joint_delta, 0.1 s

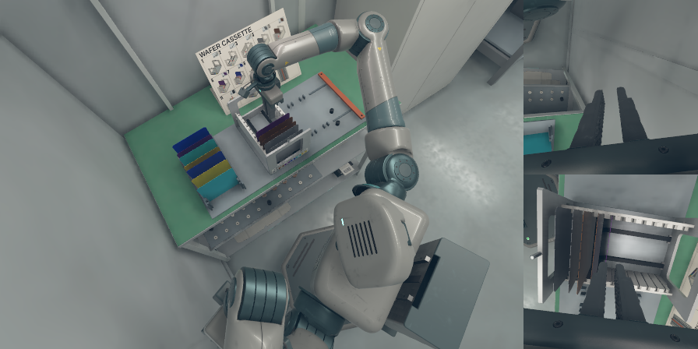R joints 112 55 -94 114 -73 98 -6, 521 -305 1092, 0 0 -100, 91 -42 0, 12. L joints 12 141 52 136 -36 96 -124, 247 285 1304, 25 37 -90, 6 92 39, 20. Torso joints 685. Base. Camera 147 148 1948, 29 -25 -92, -83 -54 -12

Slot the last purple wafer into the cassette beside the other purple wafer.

R494417492419497488498500 L500500500501500498501500 T501 B500500500
